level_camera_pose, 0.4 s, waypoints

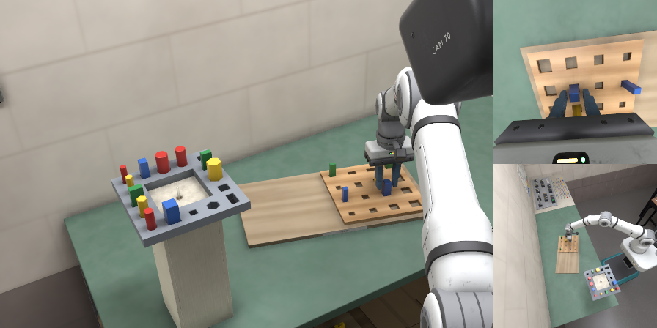R 296 901 1198, 0 100 0, -99 0 -14, 30. Camera 1738, -4 56 83, 100 7 0
R574725550500600500401500486030

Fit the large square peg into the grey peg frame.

R574725550500600500401500485011
